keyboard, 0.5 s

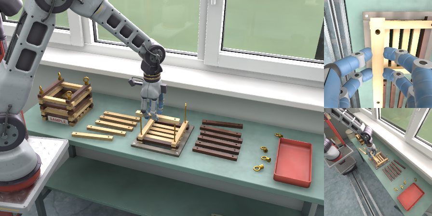R -34 721 1148, 1 100 2, 33 -2 94, 12, tips 19 -14 145, 18 14 146, -18 13 145, -18 -15 145. Base. Camera 1584, 0 52 86, 100 0 0

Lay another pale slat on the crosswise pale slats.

> f49 x12
